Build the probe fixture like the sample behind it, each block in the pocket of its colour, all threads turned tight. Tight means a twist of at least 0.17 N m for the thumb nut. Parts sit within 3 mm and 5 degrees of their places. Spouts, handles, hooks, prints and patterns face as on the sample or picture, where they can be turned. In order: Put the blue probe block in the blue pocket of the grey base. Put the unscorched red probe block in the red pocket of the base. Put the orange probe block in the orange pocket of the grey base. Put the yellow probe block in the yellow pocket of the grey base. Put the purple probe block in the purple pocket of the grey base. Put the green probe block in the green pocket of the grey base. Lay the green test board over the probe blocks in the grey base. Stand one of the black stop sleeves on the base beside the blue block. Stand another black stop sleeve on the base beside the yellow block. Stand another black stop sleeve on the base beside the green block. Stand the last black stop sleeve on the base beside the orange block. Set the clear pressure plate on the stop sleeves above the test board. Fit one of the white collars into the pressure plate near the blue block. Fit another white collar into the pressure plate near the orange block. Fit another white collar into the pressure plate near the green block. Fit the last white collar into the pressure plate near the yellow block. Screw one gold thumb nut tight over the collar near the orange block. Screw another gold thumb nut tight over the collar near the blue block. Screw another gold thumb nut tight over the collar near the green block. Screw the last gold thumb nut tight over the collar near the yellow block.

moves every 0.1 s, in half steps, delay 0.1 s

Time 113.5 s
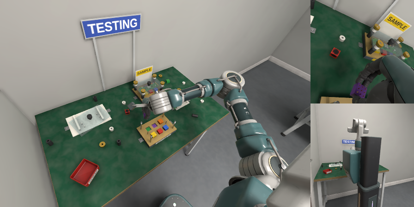C548 R504647359498600496480504598019t515529624i523564625m507563625r490542556l478541551e590593364

R544528479497462501500
R538536482497462501500
R526542487497468501500
R514540492500476500500
R505528496500488500500
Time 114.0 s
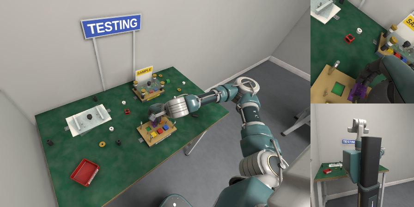C548 R515655354499600492447506585019t515529624i523564625m507563625r490542556l478541551e608598362

hold
hold
hold
R502502501
R503506504501504503500
R503508504
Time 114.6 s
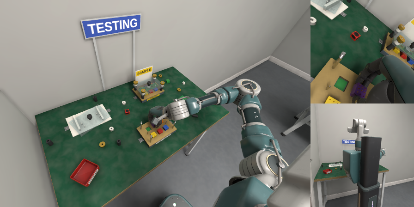C548 R516659354500600492442506582019t515529624i523564625m507563625r490542556l478541551e610600362

R502506501
R500504500
R500504500
R500502500503500499500
R501502498505500498500
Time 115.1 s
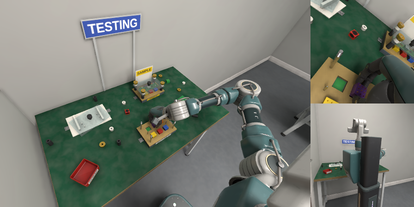C548 R516660355498600492444505582019t515529624i523563625m507563625r490542556l478541551e610601362

R499500497508500498500
R498502495510500499500
R498502495
R498504495505500498500
hold
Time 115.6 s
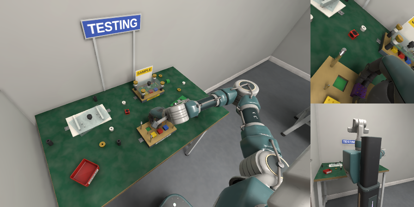C548 R516661355499600498444501583019t515529624i523563625m507563625r490542556l478541551e609601362

R500500496
hold
hold
R499500497502498501500t501507498i500497499m499496498
Rt500499500i500499500m500499500
R500498496500498500500i500501500m500501500
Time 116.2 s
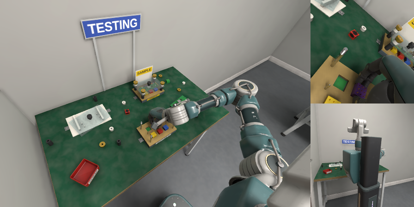C548 R516661355500600500443500582020t515529624i523563625m506563625r490542556l478541551e608601362

Rt500499500i500502500m500502500
R501500498t500498500i500502500m500502500
Rt500497500i500503500m500503500
R500498500t500492500i500507500m500507500r500500503l500500502
R497492501t500492500m500507500r500499503l500499503
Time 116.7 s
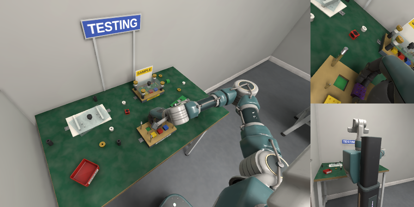C548 R516661355500600499443500582025t515526624i524566625m506566625r490542556l478541551e608601362

R497470501t500493500r500499507l501498506
R500446504502502501500t500499500i500502500
R507424520500504500500t500502500r500500503l500500503
R512414544500508500500r500500502l500500502
R520420571500508500500r500500502e539476488
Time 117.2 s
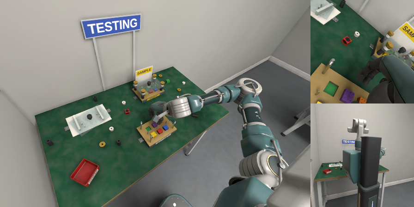C548 R516652357500600500444500583039t515519624i524573625m506573625r490541563l478540557e610598362

R525438590500508500500l501499502e540482486
R529460603500508500500r500500502l501500501e537494487
R531478609500508500500e529502489
R532494610501508498500e525506491
R532502610503508499500e520506493
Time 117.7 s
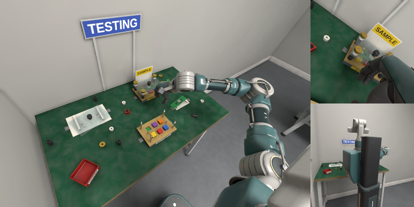C548 R522638380500600499450501586038t515521624i524573625m506573625r490541566l479539559e618595359

R530504611502508501500
R531506612502510501500
R531506612502510501500
R530506611503508499500
R530504611501508498500
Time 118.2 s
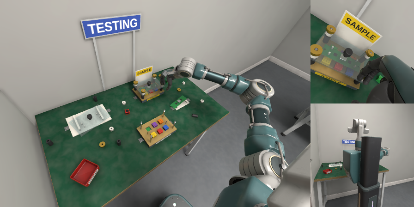C548 R531640412500600499457501590038t515521624i524573625m506573625r490541566l479539559e620596358

R531506609501508498500e469496510
R531514609502508501500
R530524606502508501500
R528544601502510501500
R524558592503510499500
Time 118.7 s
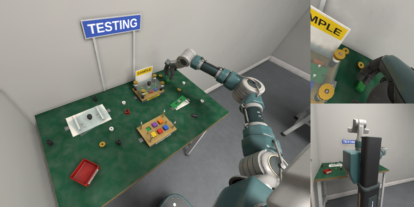C548 R539644440500600499463501593038t515521624i524573625m506573625r490541566l479539559e611597361

R519572573503508499500
R514578553503508499500
R508574527
R501558510502504501500
R499530497
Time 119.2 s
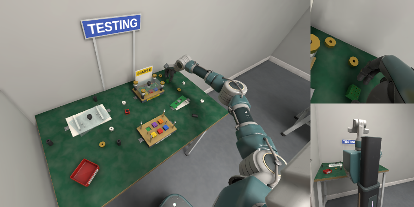C548 R543662455501600499469501595038t515521624i524573625m506573625r490541566l479539559e599604364

R500510496500502500500
hold
hold
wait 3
R498496495
hold
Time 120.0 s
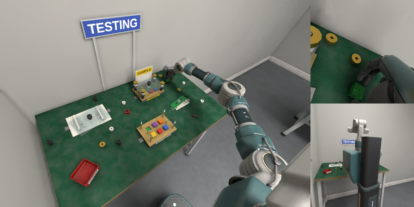C548 R543665455500600499470501595038t515521624i524573625m506573625r490541566l479539559e598606364

hold
hold
R500504496t500504500i500495500m500495500
R499508497502502501500
R499508497t500504500i500495500m500495500
Rt500503500i500495500m500495500
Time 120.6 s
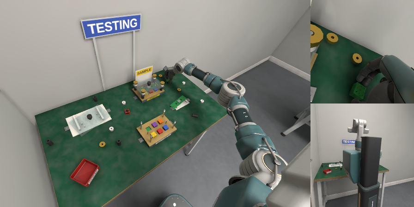C548 R543666455500600500470500596031t515523624i524569625m506569625r490541566l479539559e598606364

Rt500503500i500495500m500495500
Rt500503500i500495500m500495500
R502498497t500503500i500495500m500495500
Rt500499500i500497500m500499500
Rt500505499i500498499m500498499r500500499
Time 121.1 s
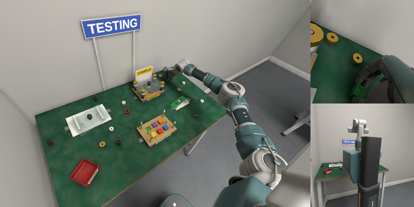C548 R543666455500600500471500596022t515526624i524563626m506563626r490541566l479539559e598606364

Rt501512497i499496498m500496497r500500497l500500498
Rt502517496i499494498m499493497
R500494496r500500497l501500497
R498478495500498500500i499492498r500500497e494486503
R499456493498494499500m500492497l501501498e496480503
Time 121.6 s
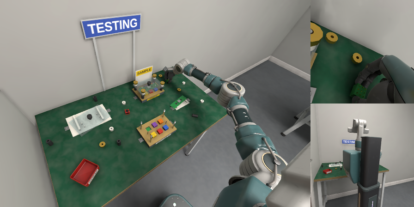C548 R543666455500600500471500596020t515528624i524562625m506562625r490541563l479539557e598606364

R497430485498492499500r500500497l500500498e510474499
R492414473499494502500e523474497
R487404454499494502500t501515496r500501497l500500498e532464495
R479408435499492502500
R474426416498492499500r500501498l500501498
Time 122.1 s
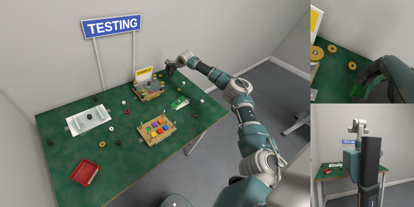C548 R542652452500600499467501594019t515528624i524562625m506562625r490540560l479540554e603599363

R469446404498494499500
R467472395497494501500r500501498
R465490391497492501500l500501499
R464506388497492501500
R461512389497492501500e523500492
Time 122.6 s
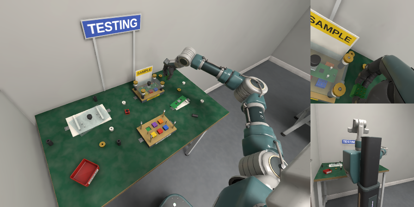C548 R534638427500600498460502592019t515528624i524562625m506562625r490542556l478541552e614595360

R464518388497494501500
R464516388496494500500
R464518388496492500500
R463516390497492501500
R463516390497492501500
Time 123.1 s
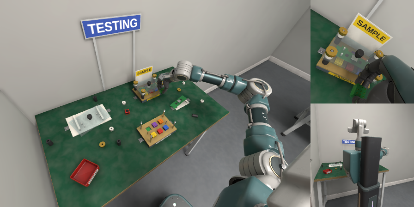C548 R525642400499600496455503589019t515528624i524562625m506562625r490542556l478542551e617596359

R464514388497494501500e485496506
R464516388497492501500e473496508
R463518390498492499500e466498511
R465522391498492499500e459498511
R464526393497494501500
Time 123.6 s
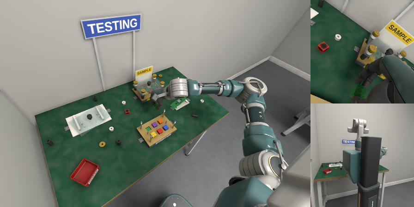C548 R516647372499600495449504586019t515528624i524562625m506562625r490542556l478542551e612596361

R467532399497494501500
R472536411497492501500
R481540439498492499500
R490540465497492501500
R495526484
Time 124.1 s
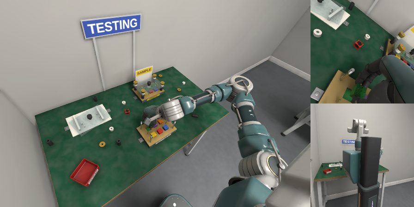C548 R508654351499600493444505583019t515528624i524562625m506562625r490542556l478542551e599598364

Rm500493498r500501500
hold
hold
hold
hold
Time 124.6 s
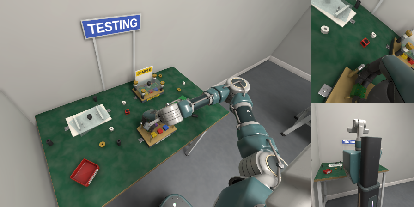C548 R508658348499600492442506581019t515528624i524562625m507562626r490543556l478542551e599599364

R502500501
hold
R500500500
hold
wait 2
R502502501503502499500
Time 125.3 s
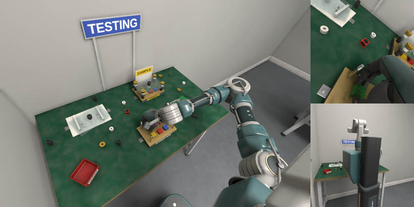C548 R508659348499600492442506581019t515528624i524562625m507562626r490543556l478542551e599599364

R502506505
R502508505503502499500
R501508503
hold
R500502500
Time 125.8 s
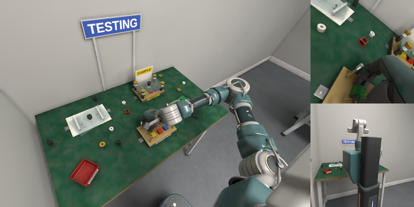C548 R508660350500600494443505582019t515528624i524562625m507562626r490543556l478542551e599600364

R502500501503500499500
R500502500505500498500
R499502497508500498500
R500504496510500499500
R498504495507500499500
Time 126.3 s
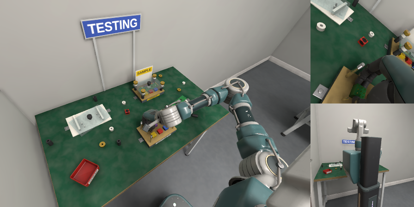C548 R508661350501600497443503582019t515528624i524562625m507562626r490543556l478542551e598600364

R498504495505500498500
R500502496
R500502496502500501500
hold
hold
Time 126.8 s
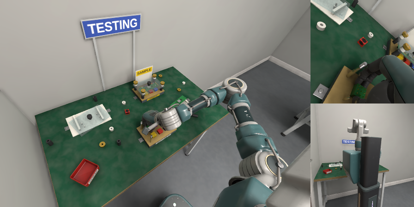C548 R508661350501600501443500582019t515528624i524562625m507562626r490543556l478542551e596601364

Rt501512497i499495498m499495498
R500500496501498498500t500504499i500498499m500498499
Rt500499500i500501500m500501500
R499500497500498500500t500498500i500501500m500501500
Rt500498500i500502500m500502500
R501500498t500498500i500502500m500502500
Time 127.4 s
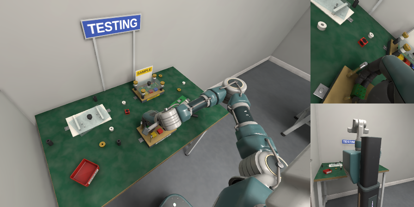C548 R508661350501600501442500582022t515526624i524563625m507563626r490543556l478542551e596601364

R501498498t500495500i500507500m500507500r500499501l500499501
R500494500t500494500i500506500m500508500r500500503l500500503e503488499
R498474499m500506500r500499504l500499504e503482499
R501452503500498500500t501500500m500501500r500497504l501497504
R515434515500496500500t500503500r500497504l501498504
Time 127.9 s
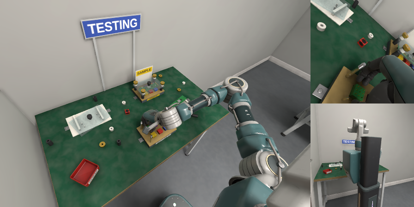C548 R508659350501600501442500582036t515520624i524570625m507572626r490542559l478541554e596599364

R531426531500496500500r500498504l501499504
R548434550500496500500r500500502
R559450563500494500500r500500502
R567468572500494500500
R571480574500494500500r500500502
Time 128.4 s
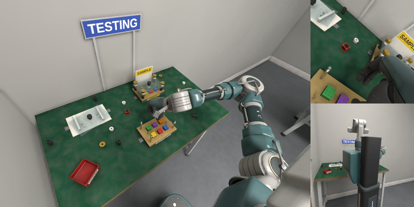C548 R516644360501600500439500579033t515523624i524571625m507571626r490540564l479539559e612595361

R572490577500494500500r500501501
R572498577500494500500
R573504578500494500500
R572508577
R572514577500496500500
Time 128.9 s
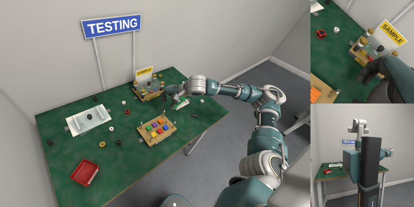C548 R534642379500600499435501576033t515523624i524571625m507571626r490540566l479539559e633599352

R571522574501494498500
R568534570501494498500
R562546565502494501500
R550560553502494501500
R539564540
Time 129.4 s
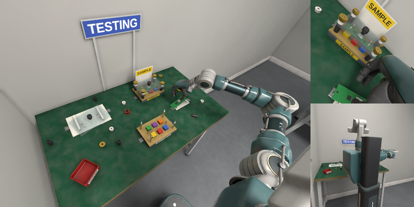C548 R551649398501600499431501573033t515523624i524571625m507571626r490540566l479539559e643601345

R521560521500496500500
R508548507500496500500
R501526498
hold
hold
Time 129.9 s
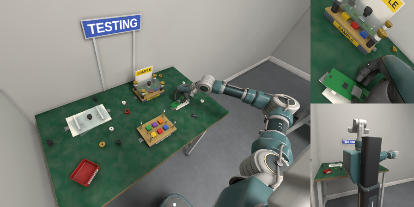C548 R557663404500600499429501570033t515523624i524571625m507571626r490540566l479539559e644602344

hold
hold
hold
R497498496
hold
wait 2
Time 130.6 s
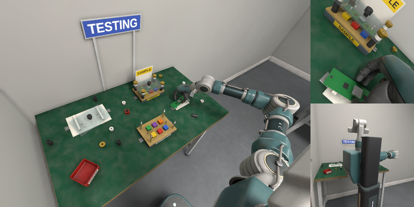C548 R557662404500600499429501570033t515523624i524571625m507571626r490540566l479539559e644602344

R500506496t500504500i500495500m500494500
R500510496
R500510496t500504500i500495500m500494499
Rt500504500i500495500m500494499
Ri500495500m500495500
Rt500504500i499494500m499500500
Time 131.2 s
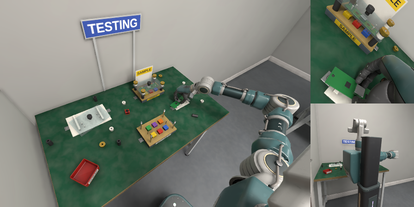C548 R557664404500600499429501570022t515527624i524565626m507564625r490540566l479539559e644602344

Rt500499500i499494500
R501502498t500502499i499498499m500498499
R501502498t501507498i499497498m500495499r500500499l500500499
Rt501510498m500495499r500500497l501500497
Rt501508498i500497499
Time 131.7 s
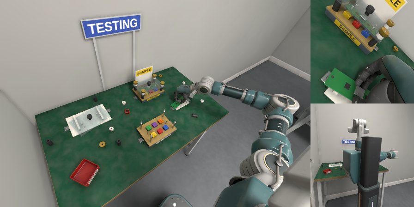C548 R557664404500600499429501570019t515527624i524561626m506562625r490540566l479539559e643602344

Rr500500497l501500497
Rr500500497l500500498
R499498497l500500498
R500482496500502500500r499500497l500501498
R497460494500504500500
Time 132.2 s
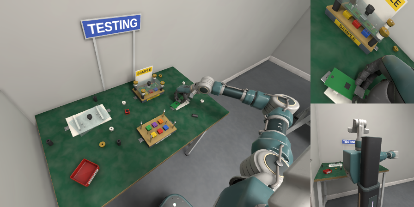C548 R557664404500600499429501570018t515528624i524561625m506561625r491540561l479539555e643602344

R488436480500504500500m500497499r500501498
R477422464500504500500l500501499
R464420445500506500500i499497499r500501499
R453428432500506500500r499501499l500501499
R446440421500506500500
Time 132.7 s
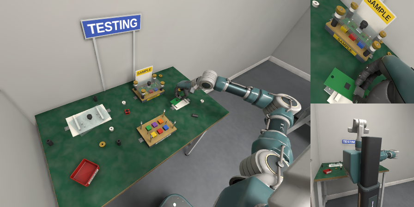C548 R553649398500600499432501573015t515530624i524560625m506560625r490541558l479541553e644601344

R441452414501506498500
R439466408500506500500
R436478405500506500500
R437488405498506499500
R436496406500506500500e436486537
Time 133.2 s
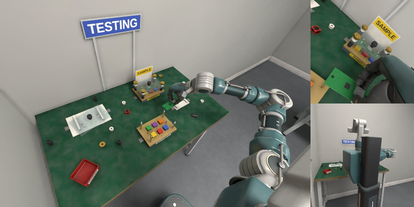C548 R538639377500600500436500577015t515530624i523560625m506560625r490541558l478541552e636600350

R437510407500506500500e427486537
R439524408500506500500e422488537
R448544421498506499500e427504532
R459554438
R476558461500504500500
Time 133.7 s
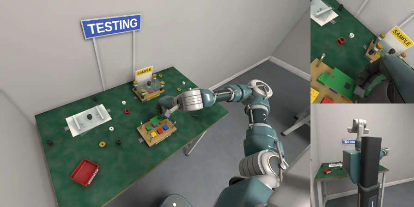C548 R523643355501600500440501580015t515530624i523560625m506560625r490541558l478541552e617598360

R490548481500504500500
R498528495
R499510497
hold
hold
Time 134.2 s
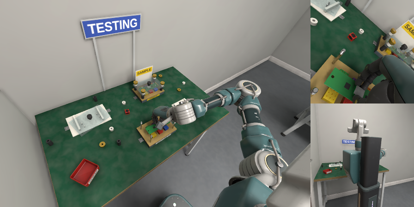C548 R520652350501600500442501582015t515530624i523560625m506560625r490541558l478541552e610601362

hold
R499502497
R498506499t499506499r500501500
R498510499500498500500
R498510499
R498508499
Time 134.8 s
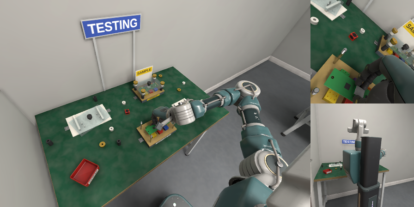C548 R519654350501600499442501581015t514530624i523560625m506560625r490542558l478541552e610602362

R498506499
R499506497
R501506498
R502506497
hold
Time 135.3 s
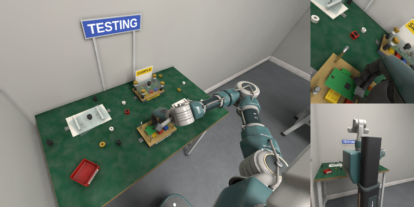C548 R519656350501600499441501581015t514530624i523560625m506560625r490542558l478541552e610602362

hold
R499500497
hold
hold
R499498497502498501500t501504499i500498500m500498499
Rt500501500i500499500m500499500
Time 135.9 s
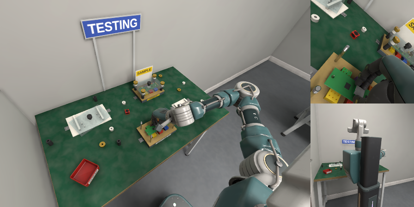C548 R519656350501600499441501581015t514530624i523560625m506560625r490542558l478541552e610603362

R501498498500498500500t500499500i500501500m500501500
Rt500499500m500502500
Rt500498500i500502500m500502500
R499492497t500497500i500503500m500503500
R499466497t500494500i500507500m500508500r500499502l500499501
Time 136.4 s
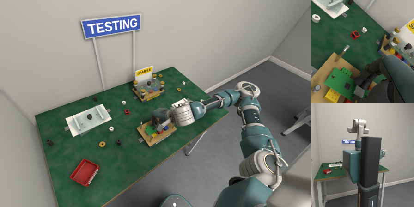C548 R519656350501600500440501580019t515528624i523562625m506562625r490542558l478541552e611603362

R499442497t500494500i500509500m500509500r500498503l501498503
R499452497m500507500r500497504l501498503
Rr500498503l500499505
Rr500500502l500500504
Ri500501500r500500502
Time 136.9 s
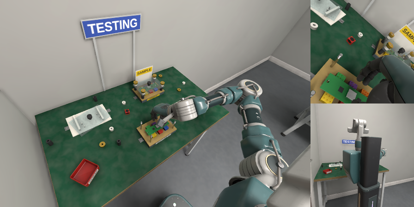C548 R519648350501600500440501580035t514522624i523571625m506571625r490540561l479539555e611600362

Rt501500500r500500502l501500502
R500498496r500500502
B501500500
Rr500501501 B508500500
Rr500501501 B520500500
B535501500
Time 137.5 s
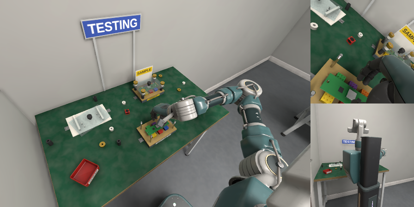C548 R519648350501600500440501580036t515521624i523572625m506572625r490540565l479539560e610600362

B544501500
B547501500
B542501500
B531501500
B516501500
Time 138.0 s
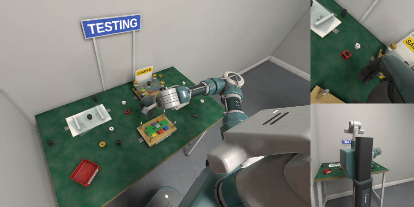C548 R503648365501600499440501580036t515521624i523572625m506572625r490540566l479539560e595600376

hold
hold
hold
R497502501
hold
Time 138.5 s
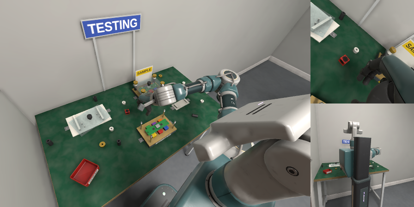C548 R501648366501600500441501580036t515521624i523572625m506572625r490540566l479539560e593600378

hold
hold
hold
Ri500501500
Rt500495501i500507502m499494497
Rt500484502i497518502m498479483
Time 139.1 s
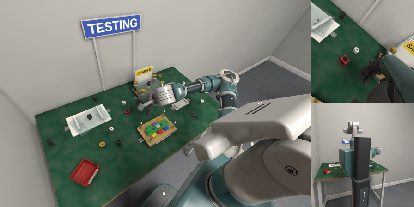C548 R501648367501600500440501580036t515521624i523572625m506572625r490540566l479539560e593600378

Rt500473500i496527499m499475467
Rt500473498i494525497m501481459
Rt500482497i494515497m501492472
Rm501499486
Rm500500493
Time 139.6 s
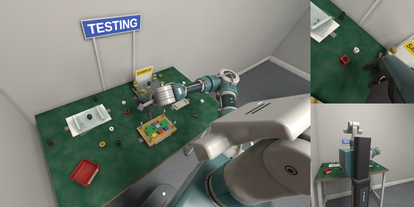C548 R501648367501600500440501580066t515492624i518603625m506544585r490540566l479539560e592600378

hold
hold
R509492508504486497500t500503501i500496501
R519486520507472492500t500509501i500491501
R531486531509464491500t500511501i500488500
